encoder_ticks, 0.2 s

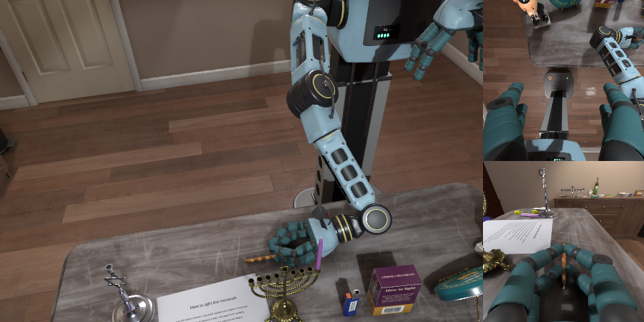R joints 70 18 -119 43 -140 100 43, 556 -431 886, 2 -97 -24, -100 -2 0, 0, tips 19 -6 131, 19 7 131, -19 10 132, -19 -9 131. L joints 128 -2 -100 65 -51 97 -24, 431 -65 1223, 0 0 -100, 0 -100 0, 112, tips 19 66 131, 19 -66 131, -19 -66 131, -19 66 131. Torso joints 736. Camera 1060 -533 1609, -75 6 -66, 14 99 -7
2848,2253,690,2537,452,3180,2536,0,19,-6,131,19,7,131,-19,10,132,-19,-9,131,3506,2025,914,2787,1467,3153,1775,112,19,66,131,19,-66,131,-19,-66,131,-19,66,131,736

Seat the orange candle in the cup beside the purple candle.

2866,2273,689,2580,451,3196,2543,0,19,-4,130,19,3,129,-19,4,130,-19,-4,129,3507,2027,915,2789,1467,3153,1777,112,19,66,131,19,-66,131,-19,-66,131,-19,66,131,736
